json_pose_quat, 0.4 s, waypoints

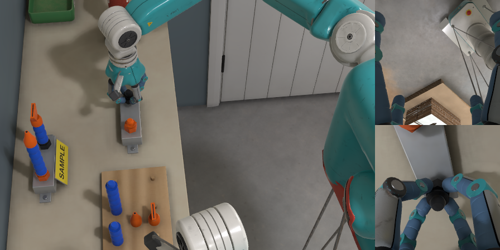R 436 -515 902, 0 0 -100, 37 -93 0, 20, tips 0 -16 123, 16 0 123, 0 18 123, -18 0 123. L 415 61 1108, 0 0 -100, 0 -100 0, 126, tips 0 73 123, 73 0 123, 0 -73 123, -73 0 123. Base. Camera 517 348 1965, -14 -57 -81, -97 25 0
{"right": {"position": [0.436, -0.515, 0.902], "rotation": [0.002, 0.983, 0.186, -0.002], "gripper": 0.020, "thumb": [0.000, -0.016, 0.123], "index": [0.016, 0.000, 0.123], "middle": [0.000, 0.018, 0.123], "ring": [-0.018, 0.000, 0.123]}, "left": {"position": [0.415, 0.061, 1.108], "rotation": [0.000, -1.000, 0.000, 0.000], "gripper": 0.126, "thumb": [0.000, 0.073, 0.123], "index": [0.073, 0.000, 0.123], "middle": [0.000, -0.073, 0.123], "ring": [-0.073, 0.000, 0.123]}, "base": [0.000, 0.000, 0.000]}

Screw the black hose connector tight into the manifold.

{"right": {"rotation": [0.001, 0.963, -0.268, -0.003], "gripper": 0.006, "thumb": [0.000, -0.001, 0.114], "index": [-0.007, 0.000, 0.109], "middle": [0.000, -0.007, 0.109], "ring": [0.004, 0.000, 0.110]}}
